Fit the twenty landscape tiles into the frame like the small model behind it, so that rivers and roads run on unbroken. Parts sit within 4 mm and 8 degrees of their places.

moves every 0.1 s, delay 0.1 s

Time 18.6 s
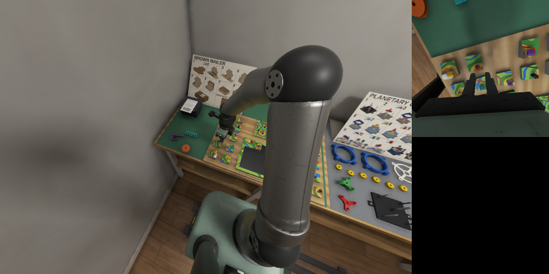C557 R523665354500600500550500587021e538535300

R497504500
R499504500
hold
R501501500
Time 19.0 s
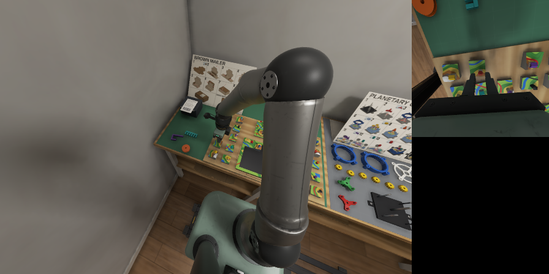C557 R520667354501600500543500590021e537537301

hold
R500501500
hold
R500500500
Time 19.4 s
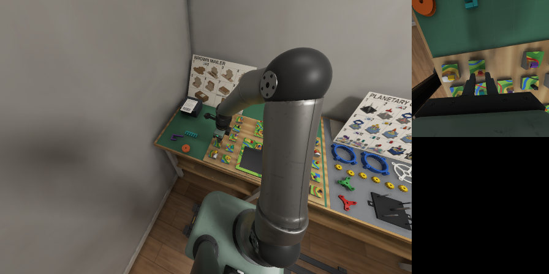C557 R521667354500600500544500590021e537537302

hold
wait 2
R500504500
R501508500
R501510500
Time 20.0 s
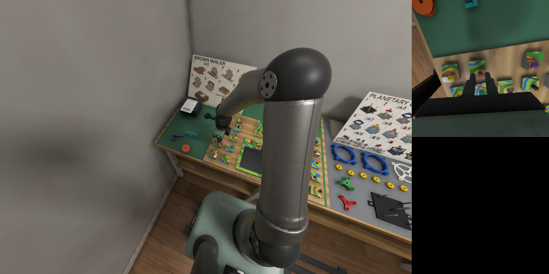C557 R521668354500600500544500590021e537537302

R500511500
R500510499
R500507500
R500503500
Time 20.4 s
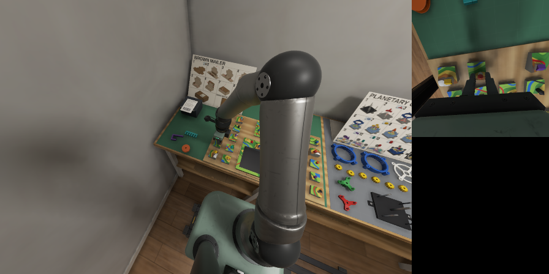C557 R521673354500600500544500590021e536539305

hold
hold
R500500500500500500478
hold
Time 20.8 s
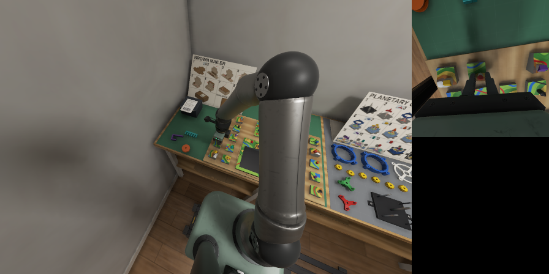C557 R521673354500600500544500590021e536540305

hold
hold
R501499500
R503491499500503500500
R506482498500509500500
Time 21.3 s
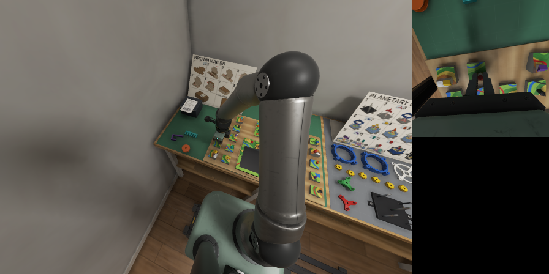C557 R521673354500600500544500590011e536540305

R516474497500524500500
R527471495500538500500
R533476493500546501500
R535485493500549500500
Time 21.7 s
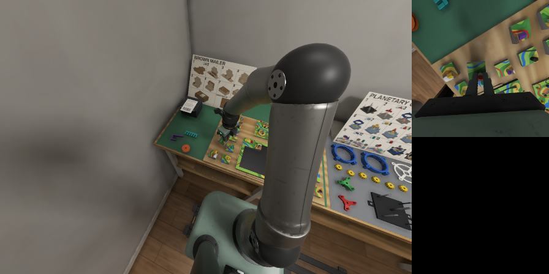C557 R530662352500600500578500563011e538533297

R536494494500550500500
R536499493500550500500
R536500493500550500500
R535500493499550500500
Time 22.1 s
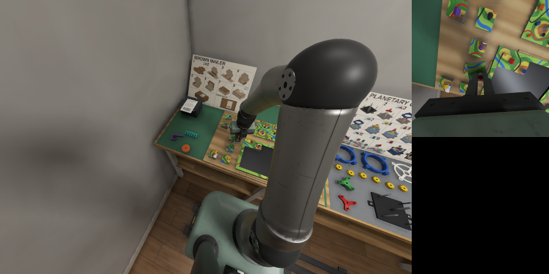C557 R546659349500600500600500491011e540530292

R535500493499550500500
R536500494500551500500
R535499493500550499500
R535499493500550499500e498503505
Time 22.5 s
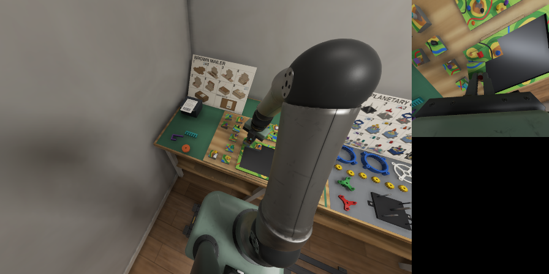C557 R561659346500600500565500424011e541530292

R535500493500550500500e498504507
R535500493500549500500
R532500494500544500500
R527502495500538499500
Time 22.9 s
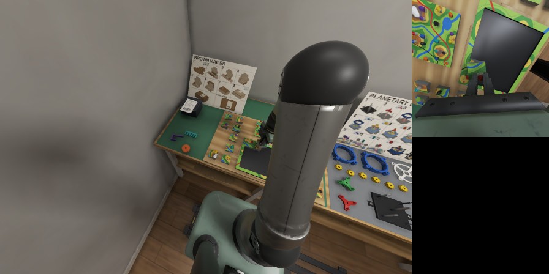C557 R577659343500600500495500400011e541532295

R517509497500525499500
R508514499500512500500
R504513499500505500500
R501509499
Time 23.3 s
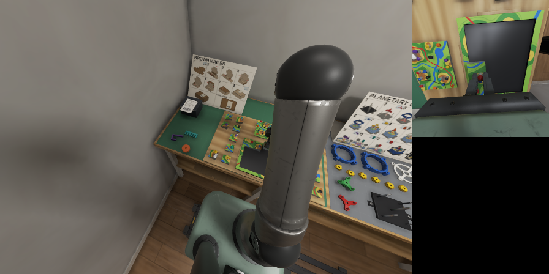C557 R583663342500600500463500407011e542535300

R499506500
hold
hold
hold
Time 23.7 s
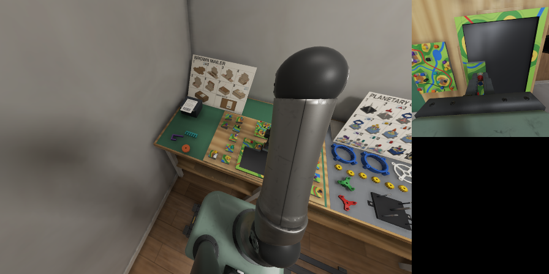C557 R583665342500600500462500407011e542536302

hold
R499503500
R499506499
R499510499
R500513500
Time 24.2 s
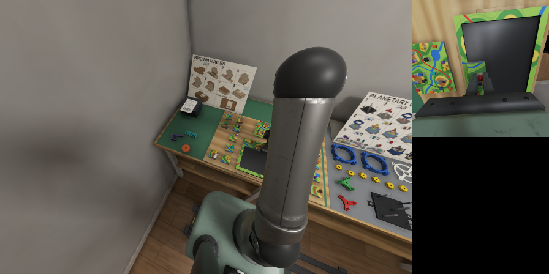C557 R583667341500600500463500407011e543537302

R499513502
R499509504
R499506503
R499504502
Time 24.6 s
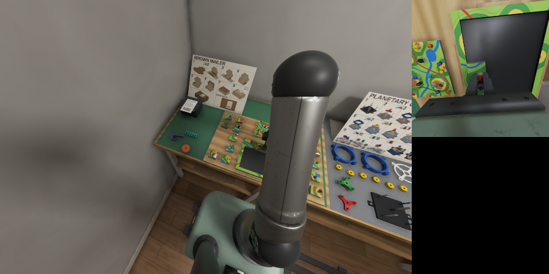C557 R583672342500600500463500407011e544540306

hold
hold
R499501500500500500513
hold
R500500500
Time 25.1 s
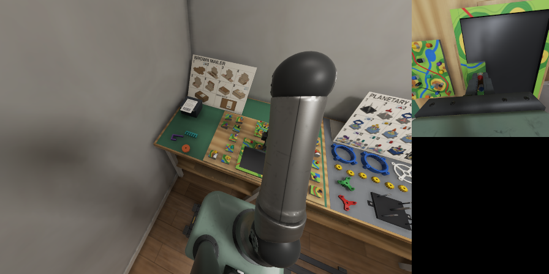C557 R583673343500600500463500407022e544540307

hold
R500498500
R500492500
R499485500
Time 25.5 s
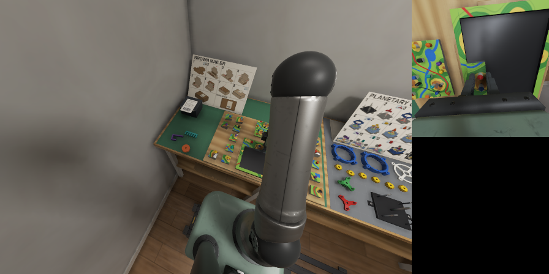C557 R582672343500600500463500407024e544540306

R496484499
R489486499
R471492497500501500500
R452497496
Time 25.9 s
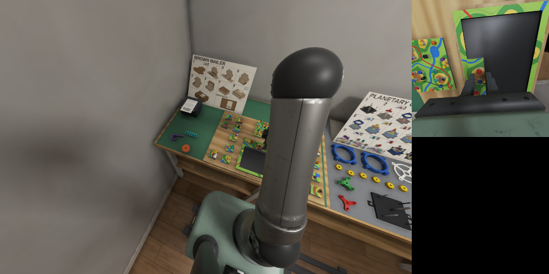C557 R580666342500600500463500407024e541537302

R441500495500501500500
R438500494500502500500
R437500494
R437500494500501500500
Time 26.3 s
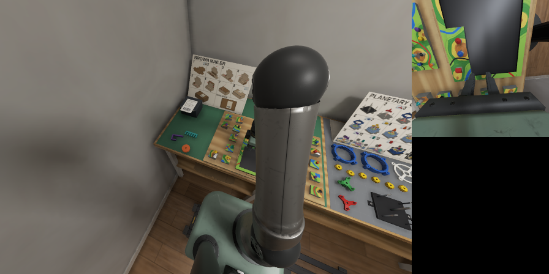C557 R556665340500600500460500408024e528533295

R437500494500502501500
R438499494
R444499495500501500500
R452500496
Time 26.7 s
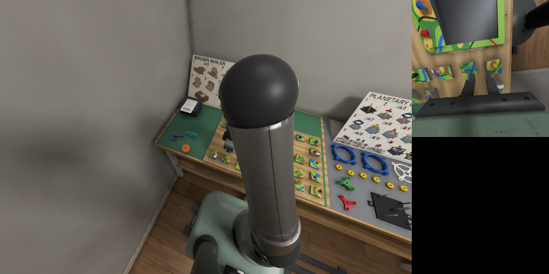C557 R529665338500600500458500409024e515532287

R469502497
R484504499
R494505500
R499504500
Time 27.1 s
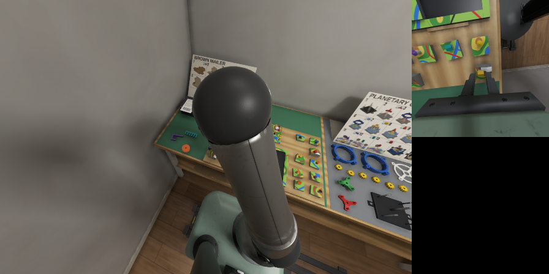C557 R514666337501600500458500409024e508534284

R501503500
hold
hold
R500500500
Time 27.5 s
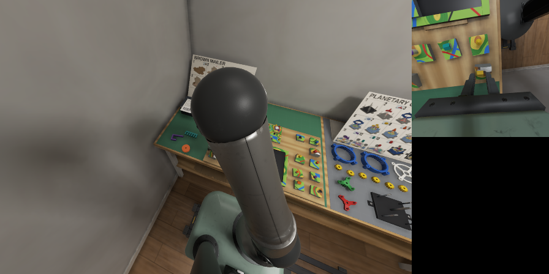C557 R513667337500600500458500409024e507534285

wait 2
R500503500500501500500
R500506500
R500508500
R501508500
R501507500
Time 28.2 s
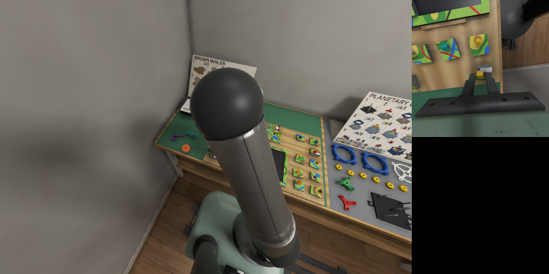C557 R513669336500600500457500410024e507536286

R500505500
hold
R500501501
hold
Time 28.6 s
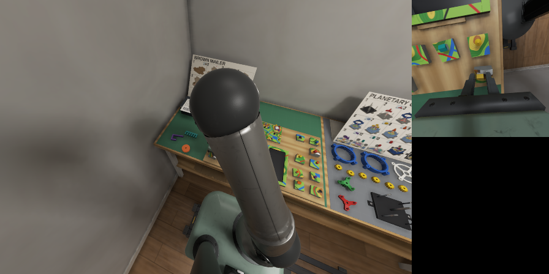C557 R514672336500600500457500410024e507537288

R500500500
R500500500500500500475
R500500500
hold
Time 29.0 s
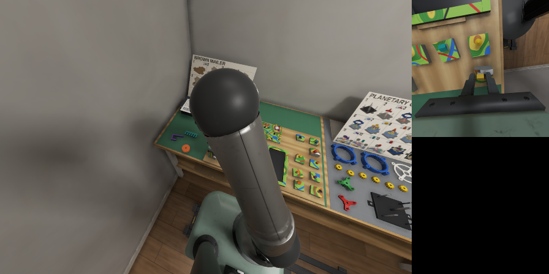C557 R513672337500600500457500410015e507537288

hold
R500498500
R502491500
R506483500
R522474500e514486485
